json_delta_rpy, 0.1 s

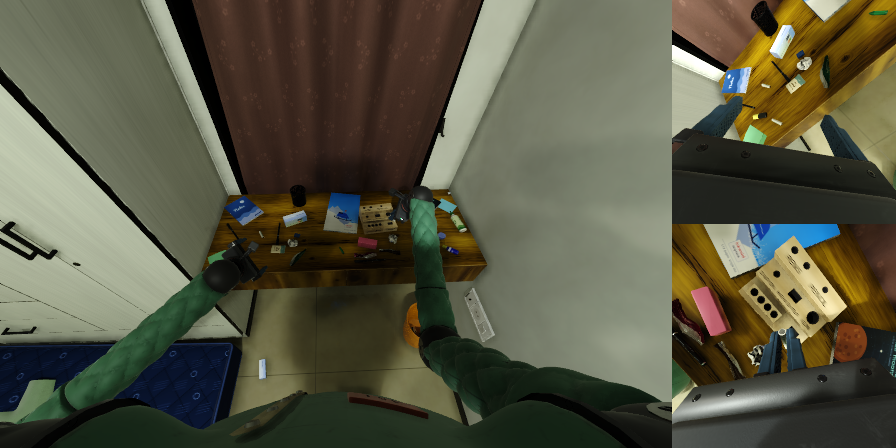R 869 -258 117, 37 29 -89, 90 -36 26, 9. L 606 281 211, 76 -6 -65, -56 -57 -60, 110. Base. Camera 139 2 912, 65 -1 -76, -1 -100 0

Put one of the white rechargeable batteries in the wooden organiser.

{"right": {"position": {"x": 1.8, "y": 4.8, "z": 0.2}, "rotation": {"roll": 4.4, "pitch": -0.6, "yaw": -0.7}, "grip": 0.00}}
